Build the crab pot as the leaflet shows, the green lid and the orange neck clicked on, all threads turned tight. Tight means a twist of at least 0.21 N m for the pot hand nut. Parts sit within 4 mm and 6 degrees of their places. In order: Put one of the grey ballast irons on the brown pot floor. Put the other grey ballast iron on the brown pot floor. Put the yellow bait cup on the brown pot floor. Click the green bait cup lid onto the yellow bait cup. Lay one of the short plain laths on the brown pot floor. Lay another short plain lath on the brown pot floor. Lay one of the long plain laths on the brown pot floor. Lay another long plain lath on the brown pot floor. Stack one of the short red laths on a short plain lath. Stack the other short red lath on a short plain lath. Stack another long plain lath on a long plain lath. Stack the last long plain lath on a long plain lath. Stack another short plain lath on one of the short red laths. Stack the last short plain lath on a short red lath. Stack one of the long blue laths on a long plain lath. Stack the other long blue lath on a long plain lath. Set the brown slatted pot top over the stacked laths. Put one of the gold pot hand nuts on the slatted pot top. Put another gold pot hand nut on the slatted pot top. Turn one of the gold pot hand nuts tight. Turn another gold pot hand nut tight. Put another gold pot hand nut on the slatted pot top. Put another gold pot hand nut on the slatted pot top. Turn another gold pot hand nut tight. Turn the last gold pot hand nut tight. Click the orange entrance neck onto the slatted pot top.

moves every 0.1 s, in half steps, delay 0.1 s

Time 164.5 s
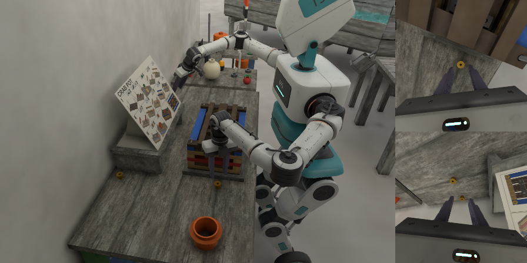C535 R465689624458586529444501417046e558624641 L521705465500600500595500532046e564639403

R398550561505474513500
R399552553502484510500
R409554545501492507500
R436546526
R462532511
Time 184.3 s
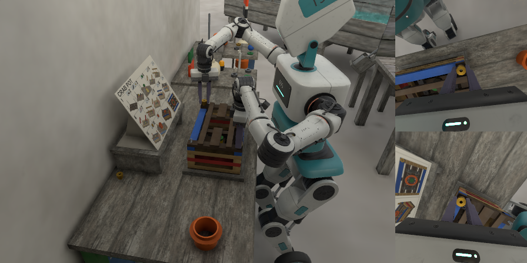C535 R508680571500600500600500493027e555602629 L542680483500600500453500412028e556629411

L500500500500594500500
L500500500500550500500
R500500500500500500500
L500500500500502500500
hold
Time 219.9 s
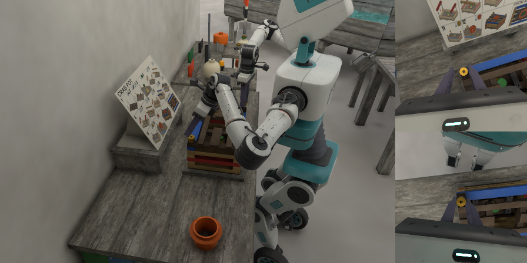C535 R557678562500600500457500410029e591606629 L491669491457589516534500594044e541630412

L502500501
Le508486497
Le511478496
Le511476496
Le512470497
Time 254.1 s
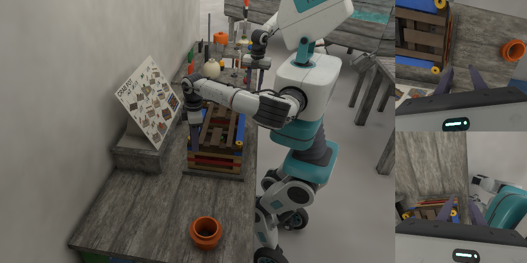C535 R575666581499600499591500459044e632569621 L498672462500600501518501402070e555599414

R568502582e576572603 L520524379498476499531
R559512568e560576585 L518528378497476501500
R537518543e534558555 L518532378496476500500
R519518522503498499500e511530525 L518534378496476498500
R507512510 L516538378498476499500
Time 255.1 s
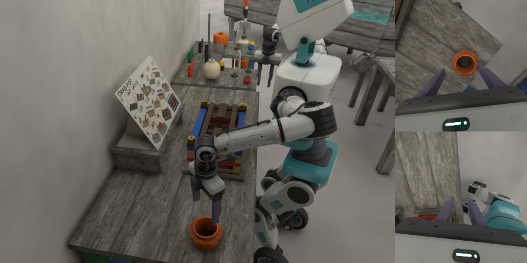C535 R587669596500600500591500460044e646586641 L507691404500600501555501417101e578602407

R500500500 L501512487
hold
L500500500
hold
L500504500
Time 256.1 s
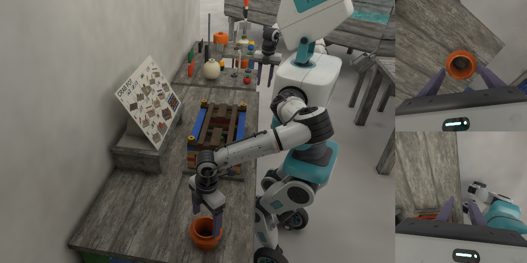C535 R587669596500600500591500460044e646586641 L507705402500600500556500417101e575605406

L500530500
L500512500
hold
hold
L500500500500500500469
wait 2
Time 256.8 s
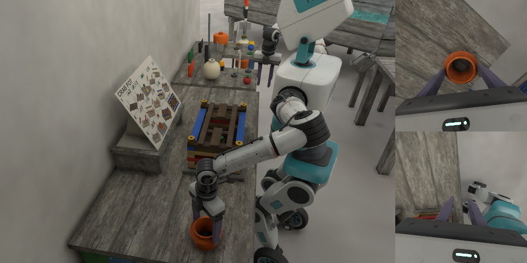C535 R587669596500600500591500460044e646586641 L507708402500600500556500417101e574607405

hold
hold
hold
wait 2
L501482503
L503462508
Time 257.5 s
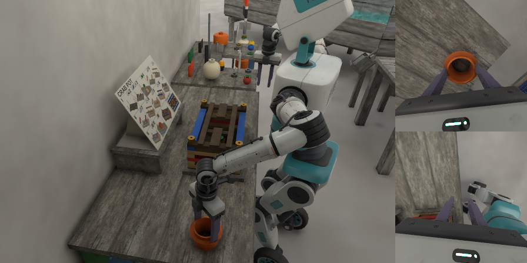C535 R587669596500600500591500460044e646586641 L507705402500600500556500417084e574606406

L506436529
L513416554e527460517
L518412576
L518418592
L518424600
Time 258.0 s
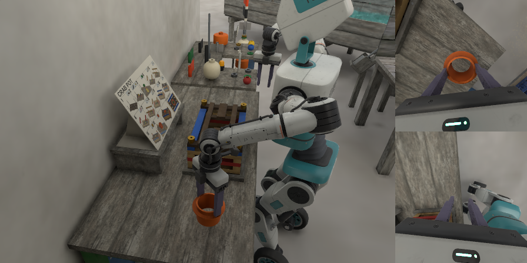C535 R588669596500600500591500460044e646586641 L510685418499600499556500417084e582597410

L518432605e510496502
L518438609e495526487
L518442611e477524487
L517446613
L517452618
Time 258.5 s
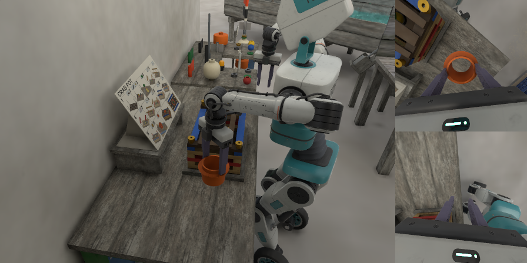C535 R587669596500600500591500460044e646586641 L516667451499600499556499417084e580597409

L515458621e433484518
L514462623e427474526
L514468625e425462540
L514472625e431448556
L515480627e433444571
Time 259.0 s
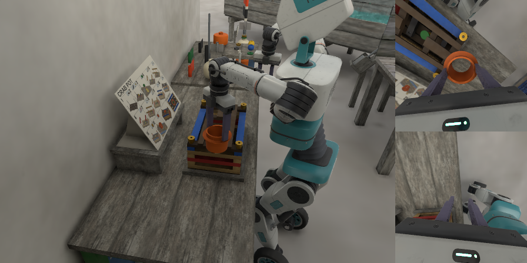C535 R587669596500600500591500460044e646586641 L520658481499600498556499417084e561587419

L514486629e422460575
L514496629e412478579
L514504629e411488585
L514514625e413496590
L513522611e421508587
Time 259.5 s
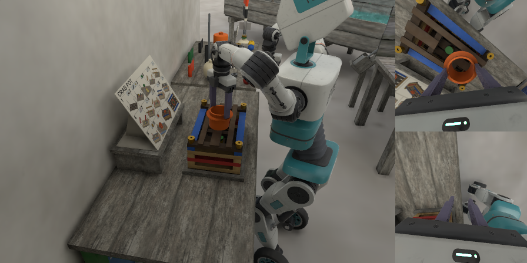C535 R587669596500600500591500460044e646586641 L524659518499600498556499417084e539579444

L508526580e441516561
L504522546e459520536
L501512522e478514514
L499504506503500499500
hold
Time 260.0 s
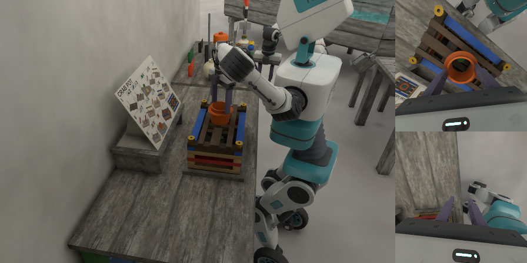C535 R587669596500600500591500460044e646586641 L526663527500600500556500417084e530582453

hold
L499508502
L499516502e487512505
L498524499e479522503
L498530499e480520504
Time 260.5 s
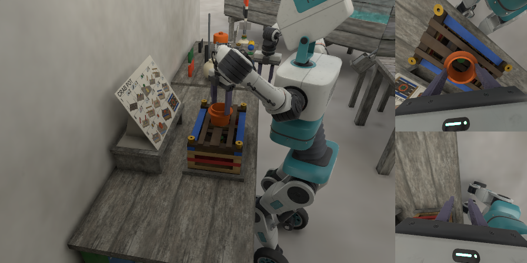C535 R587669596500600500591500460044e646586641 L525667527500600500556500417084e527584453

L500540500e486514507
L500546500e489510510
L500544500e488512512
L500538500e481520507
L500530500e480524504
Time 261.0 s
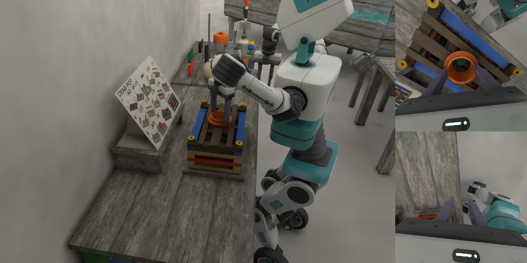C535 R587669596500600500591500460044e646586641 L525678527500600500556500417084e523588455

L500524500e485520504
L500520500500500500500e489514504
L500530500
L500534500
L500536500
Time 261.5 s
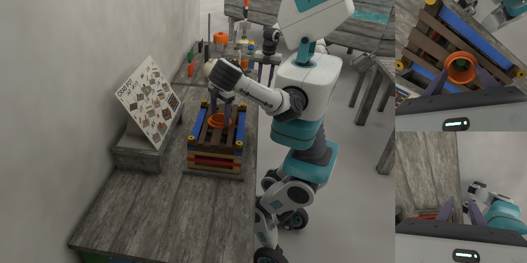C535 R588669596499600500591501460044e646586641 L525679527499600500556501417084e521591455

L500536500
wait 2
L499520502
L499506502498500499517
L499502502
hold
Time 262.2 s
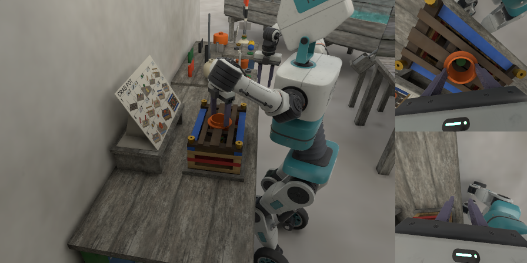C535 R588669596500600500591500460044e646586641 L525679527499600500556501417088e521591455

hold
hold
hold
L501482498
L503458499
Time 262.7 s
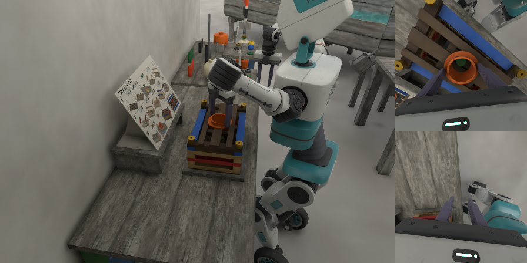C535 R587669596500600500591500460044e646586641 L525678527500600499556500417101e521590455

L508424501
L517400501
L538396499
L554408496
L550448496
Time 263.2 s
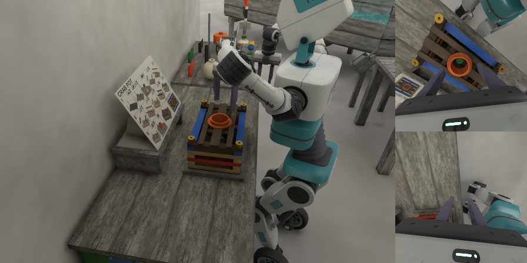C535 R588669596500600500591500460044e646586641 L534652527499600500556501417101e530582452

L534488498
L516504498
hold
L502502501
hold
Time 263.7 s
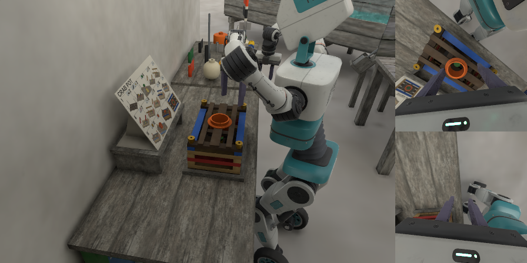C535 R587669596500600500591500460044e646586641 L538652526500600500556500417101e531580452

hold
hold
hold
hold
hold
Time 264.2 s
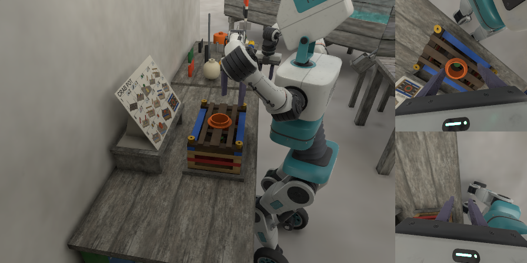C535 R587669596500600500591500460044e646586641 L538652527500600499556500417101e531580452

hold
hold
hold
hold
hold
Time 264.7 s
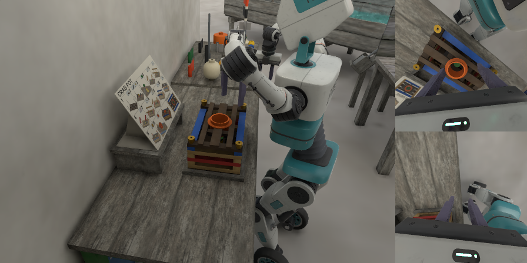C535 R587669596500600500591500460044e646586641 L538652527500600499556500417101e531580452

done
